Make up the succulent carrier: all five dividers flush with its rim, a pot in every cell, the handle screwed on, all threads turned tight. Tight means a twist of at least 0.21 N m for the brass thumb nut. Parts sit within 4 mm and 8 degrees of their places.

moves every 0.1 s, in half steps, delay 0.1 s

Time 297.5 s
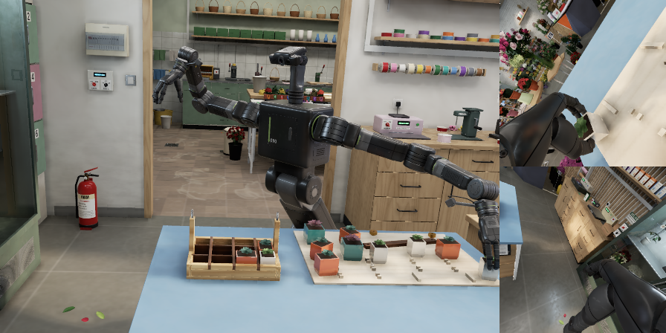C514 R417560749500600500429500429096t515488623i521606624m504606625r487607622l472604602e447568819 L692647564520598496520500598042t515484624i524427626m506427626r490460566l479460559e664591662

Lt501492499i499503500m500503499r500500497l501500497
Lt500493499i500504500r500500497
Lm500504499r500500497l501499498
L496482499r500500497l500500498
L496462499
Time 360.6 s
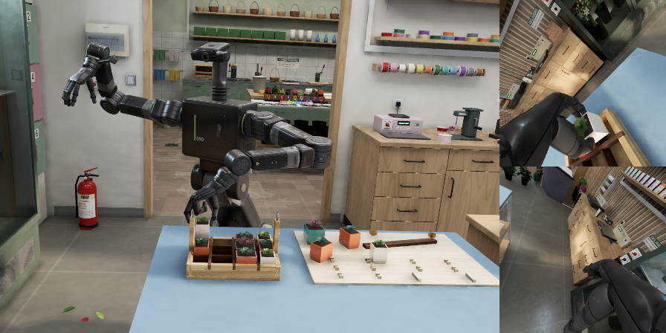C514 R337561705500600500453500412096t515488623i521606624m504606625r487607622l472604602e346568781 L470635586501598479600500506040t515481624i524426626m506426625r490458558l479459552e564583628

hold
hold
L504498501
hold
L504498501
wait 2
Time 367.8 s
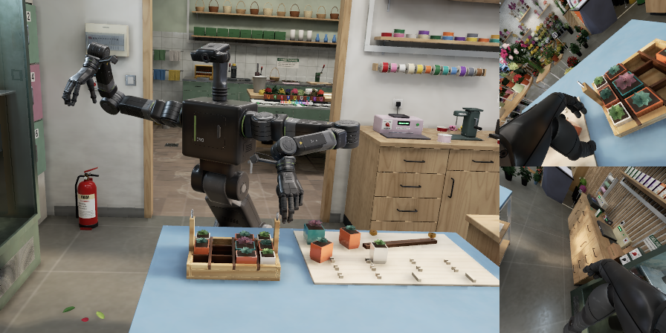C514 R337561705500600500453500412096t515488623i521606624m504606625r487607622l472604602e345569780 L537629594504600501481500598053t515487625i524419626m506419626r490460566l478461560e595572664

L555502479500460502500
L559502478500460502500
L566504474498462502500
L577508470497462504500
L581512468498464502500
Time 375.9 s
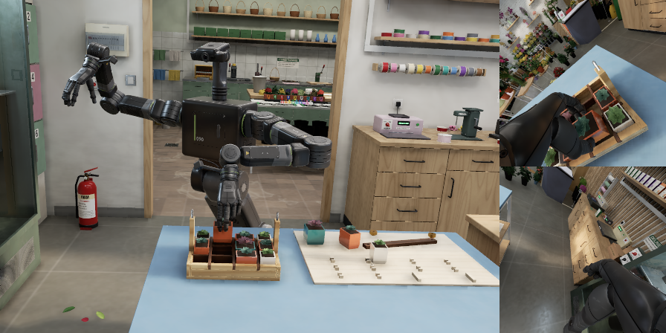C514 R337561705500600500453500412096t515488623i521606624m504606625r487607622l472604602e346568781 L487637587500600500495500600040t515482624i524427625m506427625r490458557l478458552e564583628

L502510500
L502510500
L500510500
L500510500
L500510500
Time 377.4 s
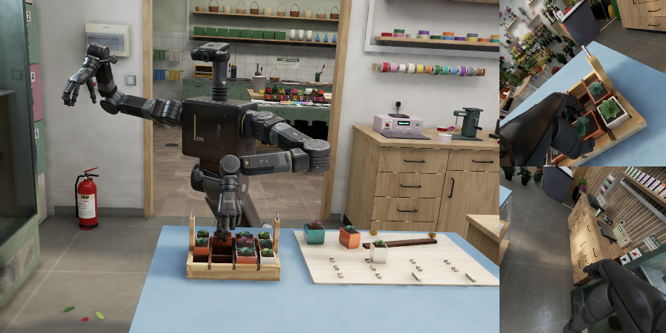C514 R337561705500600500453500412096t515488623i521606624m504606625r487607622l472604602e346568781 L487646587500600500496500600040t515482624i524427625m506427625r490458557l478458552e563587628

hold
hold
hold
L500500498
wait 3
L502502500t500496500i500502500m500501500
Lt499500500i500501500m500501500
Lt500501500i500499500m500499500
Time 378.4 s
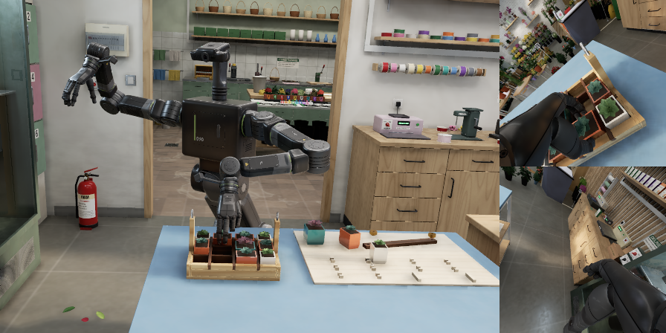C514 R337561705500600500453500412096t515488623i521606624m504606625r487607622l472604602e346568781 L487647587499600500496500600041t515483624i524427625m506427625r490458557l478458552e563587628

L500500498t500502500i500498500m500498500
L502482498t500502500i500497500m500497500
L506460501t500503500i500497500m500497500
L527440512e528470514
L553436523t500501500i500497500m500497500r500500502l501502502e550462531
L582450533t500501500i500496500m500496500r500503504l500501503
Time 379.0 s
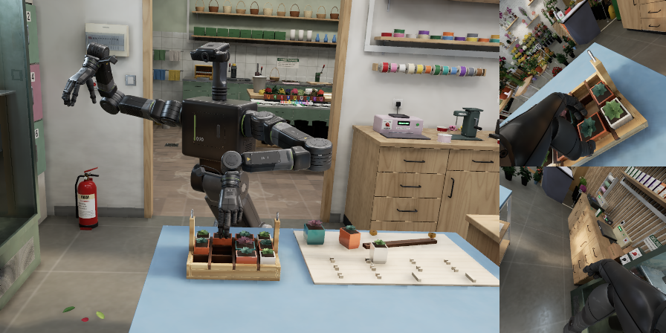C514 R337561705500600500453500412096t515488623i521606624m504606625r487607622l472604602e346568781 L489640588499600500496500600048t515486624i524423625m506423625r490458557l478458552e566584629

L598472539500500500500r500501506l501503504
L608488534l500501505
L612494525r500499503
L615496513r500500502
L615498503r500500502l500500502
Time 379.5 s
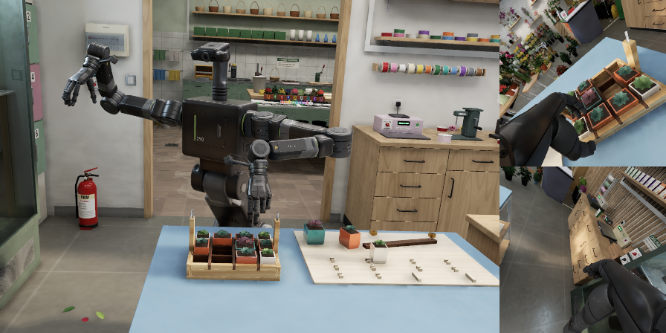C514 R337561705500600500453500412096t515488623i521606624m504606625r487607622l472604602e346568781 L513633596500600500495500600053t515487624i524420625m507419625r490459563l478461558e586576649

L616496495
L614496491
L613496486500502500500r500500501e529480586
L615498483e520486575
L613498481
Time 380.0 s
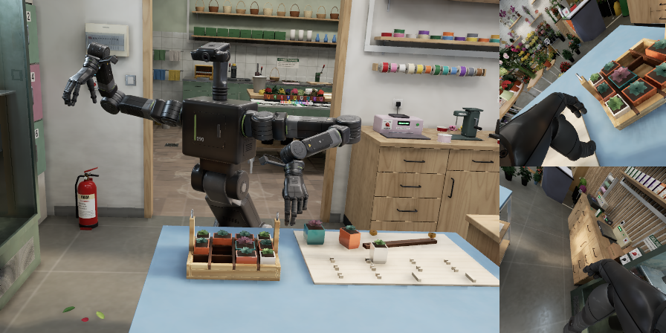C514 R337561705500600500453500412096t515488623i521606624m504606625r487607622l472604602e346568781 L543632596500600500496500600053t515487624i524420625m507419625r490459566l478461560e598569674

L614496479
L612496476
L610496476
L612496476e502498518
L612496476498502498500e502506514
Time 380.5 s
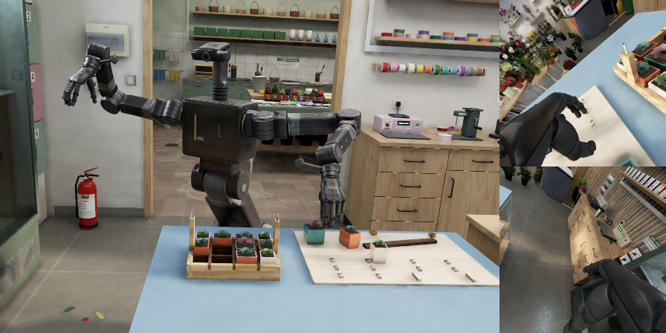C514 R337561705500600500453500412096t515488623i521606624m504606625r487607622l472604602e346568781 L572632592499600500496500600053t515487624i524420625m507419625r490459566l478461560e600565687

L612496474
L612496476
L608502478
L602506477
L577518482
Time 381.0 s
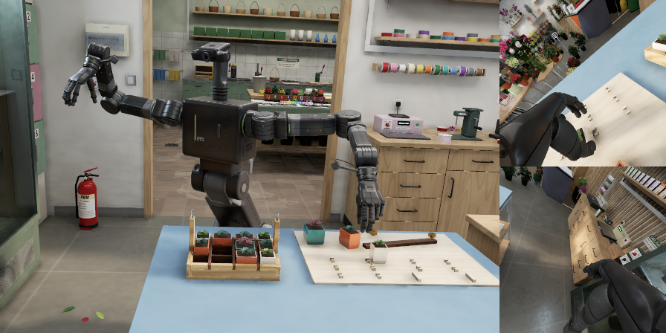C514 R338561705500600500453500412096t515488623i521606624m504606625r487607622l472604602e346568781 L601631587500600500497500600053t515487624i524420625m507419625r490459566l478461560e601567687

L552528489
L525528493500500498500
L508520497
L498510500
hold
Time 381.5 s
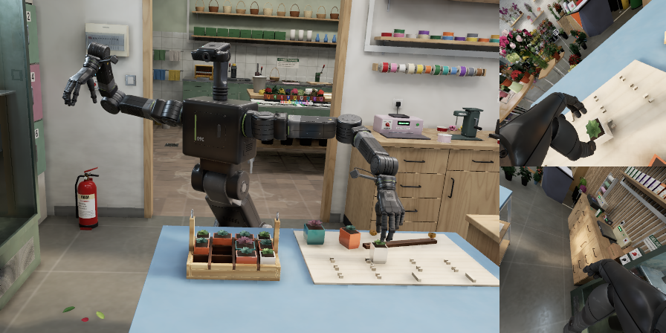C514 R338561705500600500453500412096t515488623i521606624m504606625r487607622l472604602e346568781 L614637584500600500497500600053t515487624i524420625m507419625r490459566l478461560e600570682

hold
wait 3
L496498497
L494498497
hold
hold
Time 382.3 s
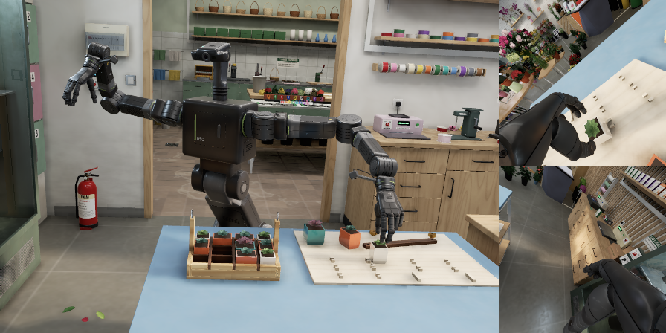C514 R338561705500600500453500412096t515488623i521606624m504606625r487607622l472604602e346568781 L613638585500600500497500600053t515487624i524420625m507419625r490459566l478461560e600570682

hold
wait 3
L496514499
L496530499
L498540498
L498536498t500497500i500503500m500503500
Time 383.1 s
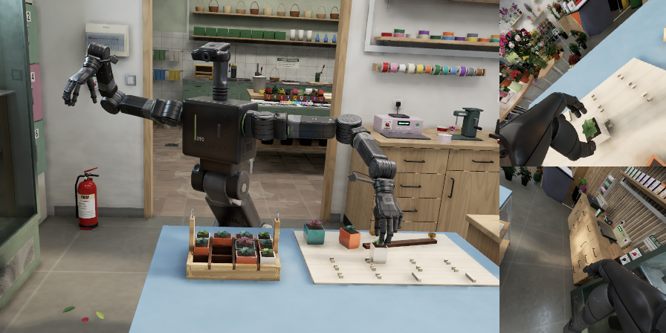C514 R338561705500600500453500412096t515488623i521606624m504606625r487607622l472604602e346568781 L613641585500600500497500600053t515487624i524420625m507419625r490459566l478461560e600571682

L498528498502500500500t500495500i500505500m500505500
L498516500t500495500i500505500
L498508500t500495500i500505500m500505500
Lt500496500i500506500m500505500
Lt500500499m500505500
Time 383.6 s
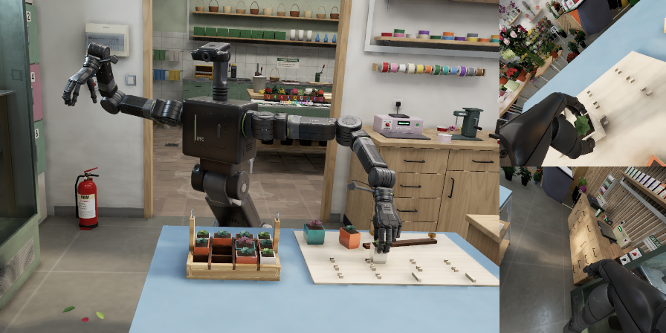C514 R338561705500600500453500412096t515488623i521606624m504606625r487607622l472604602e346568781 L613647584500600500497500600043t515483624i524425626m506424625r490459566l478461560e600572679

Lt500498500i499501500m500501500
Lt501492499i499502499m500501499r500500498l501500498
Lt501490499r500500497
Lt501490499i500503499m500503499l501499497
Lt500492499i500505499r500500497
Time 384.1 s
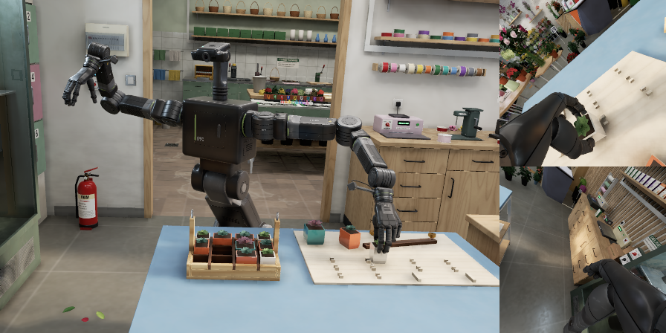C514 R338561705500600500453500412096t515488623i521606624m504606625r487607622l472604602e346568781 L613647584500600500497500600041t515482624i524426625m507426625r490459564l479461558e600572679

Lt500493499r500500497l500500498
L496486497l500500498
L494468497r500500497l500500498
L475454491500502500500
L443452476500508500500r500499498l500499498
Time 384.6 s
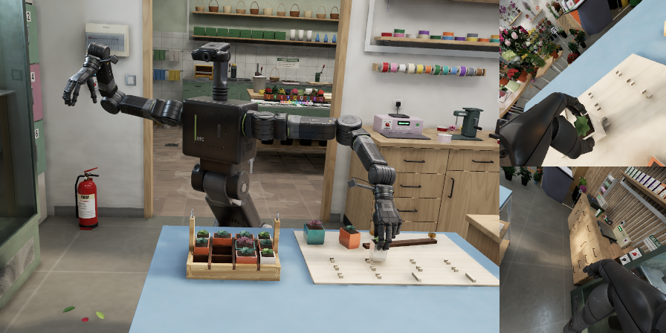C514 R338561705500600500453500412096t515488623i521606624m504606625r487607622l472604602e346568781 L612644584500600500497500600040t515481624i524426625m507426625r490459560l479460555e600571680

L410458462500516500500e496504483
L397468456500520500500e492508469
L393474454500524500500i499504500r499499498l500499499
L393480456500528500500
L393476456500532500500
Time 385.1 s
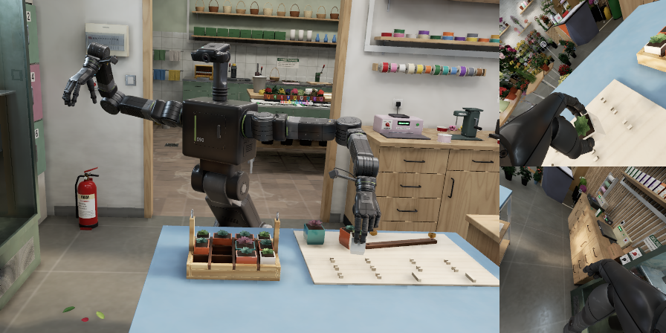C514 R337561705500600500453500412096t515488623i521606624m504606625r487607622l472604602e345569780 L590635574500600501513499599040t515481624i524426625m507426625r490458558l478459553e598571674

L393478458500534500500
L394478460500538502500
L402480465500538502500
L407482470500538500500
L413482474498538500500
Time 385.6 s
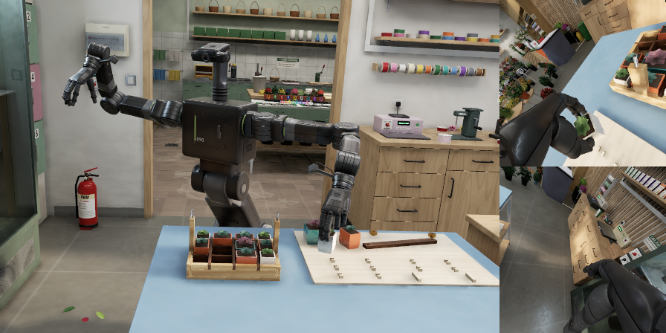C514 R338561705500600500453500412096t515488623i521606624m504606625r487607622l472604602e345569780 L564630564500600500544500590040t515481624i524426626m507426625r490458557l478458552e593574661

L412484476498540500500
L416484481500540500500
L416484483500540500500e465500447
L417484485500540500500
L415482487500538500500
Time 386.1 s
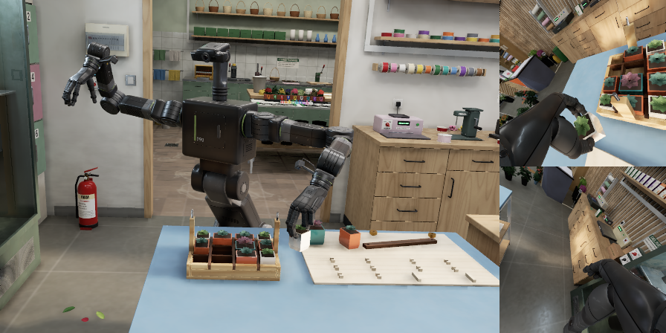C514 R337560705500600500453500412096t515488623i521606624m504606625r487607622l472604602e345568780 L542627558500600500572500569040t515481624i524426626m507426625r490458557l478458552e585576648

L413484489500538500500
L409482490500538502500
L402480491500540502500
L396480496500538500500
L389478500500538500500e430492449
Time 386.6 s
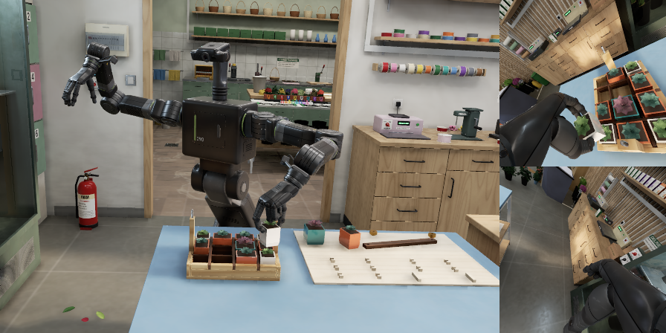C514 R337561705500600500453500412096t515488623i521606624m504606625r487607622l472604602e346568781 L519623555499600500591501540040t515481624i524426626m507426625r490458557l478458552e573576634

L387480501500534500500
L385480501500530500500
L387488503500526500500
L387498503500522500500
L393518502500518500500
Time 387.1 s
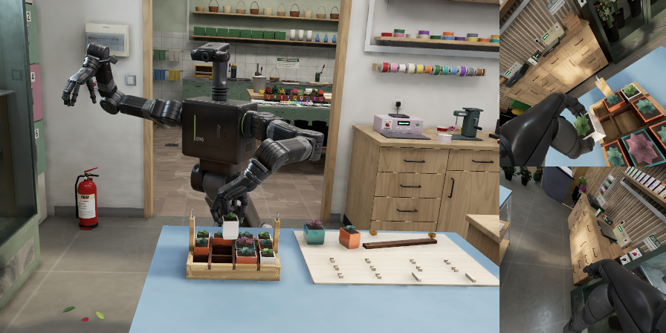C514 R337561705500600500453500412096t515488623i521606624m504606625r487607622l472604602e346568781 L490619554500600500599500514040t515481624i524426626m507426625r490458557l478458552e554576622

L407544502498514500500
L433562501498510502500e447522487
L466562502
L490550501
L502534502
